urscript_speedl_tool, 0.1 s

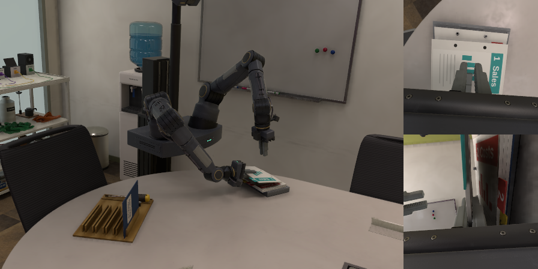R 276 761 1834, 84 17 51, -15 99 -8, 5. L 320 666 1860, 15 98 9, 52 0 -85, 12. Base. Camera 836, 2 30 95, 100 -5 0

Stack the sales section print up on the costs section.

speedl(in_tool([0.000, 0.001, 0.075, 0.01, 0.08, 0.03]), a=5) # right
rq_move(255) # right
speedl(in_tool([0.000, 0.000, 0.000, 0.00, 0.00, 0.00]), a=5) # left
rq_move(227) # left
set_base([0.000, 0.000, 0.00])
